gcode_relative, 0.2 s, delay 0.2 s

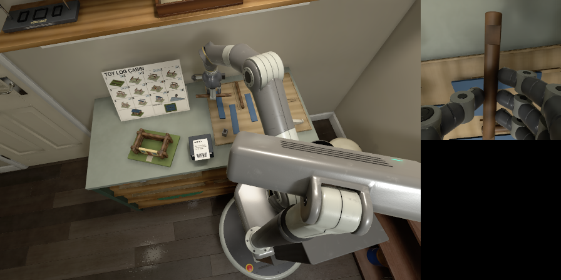R 698 107 139, 0 0 -100, 96 -29 0, 14, tips 0 -20 176, 30 17 178, 0 17 178, -30 17 177. Base. Camera -70 266 1137, 45 -6 -89, -27 -96 -7

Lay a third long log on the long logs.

G91 G1 X-16.3 Y55.7 Z-0.2 A-0.1 B0.4 C-2.5 S0.0
